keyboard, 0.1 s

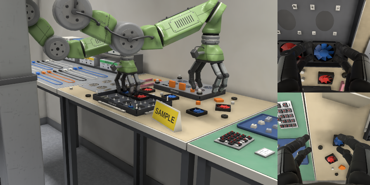R 240 253 1020, 0 100 0, -66 0 75, 68, tips 19 -42 146, 18 42 146, -18 42 146, -18 -41 146. L -49 358 1342, 1 100 1, -66 0 75, 53, tips 19 35 146, 18 -34 146, -18 -34 146, -18 35 146. Base. Camera 382, 0 26 97, 100 -1 0

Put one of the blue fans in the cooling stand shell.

L> f3 x15 thumb 0 -1 -1
